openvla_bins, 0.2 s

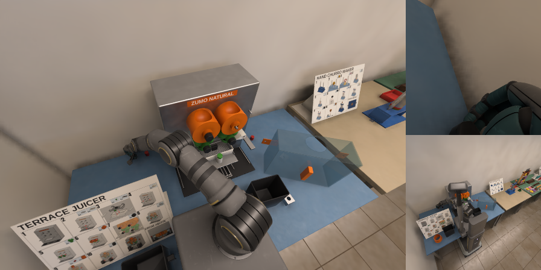R -387 115 880, -6 61 79, -85 -45 28, 26, tips 13 19 104, 17 57 105, 3 57 105. Base. Camera 786, 0 -64 -77

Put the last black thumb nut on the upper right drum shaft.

143 113 116 135 131 112 33 128 128 128 128 128 128 128 128 128 128 128 128
